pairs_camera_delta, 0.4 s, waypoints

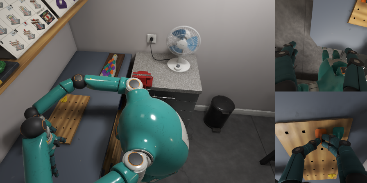R -552 260 1082, 2 60 80, -99 -10 10, 1, tips 0 -9 146, 12 10 147, -12 8 147. L -341 281 732, 2 69 73, -2 -73 69, 126, tips 0 75 145, 12 -74 147, -12 -74 147. Base. Camera 1002, -2 -69 -73

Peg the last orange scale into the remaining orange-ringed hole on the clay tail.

R: position x=+10 y=-46 z=-21 rotation rx=+0.0 ry=+0.2 rz=+0.2 grip=-1 thumb thumb_x=+0 thumb_y=+6 thumb_z=-2 index index_x=+0 index_y=-5 index_z=-2 middle middle_x=+0 middle_y=-5 middle_z=-2 | L: position x=+0 y=+0 z=+0
